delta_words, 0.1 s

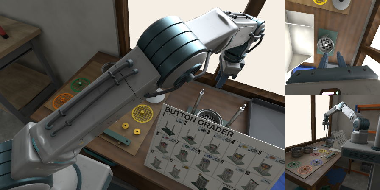R 313 485 461, 1 100 0, 21 0 98, 28. Base. Camera 753, 1 78 63, 100 -2 0

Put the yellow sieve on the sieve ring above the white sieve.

R left 46 up 11 away 2 cw 9 open 1 B500500500
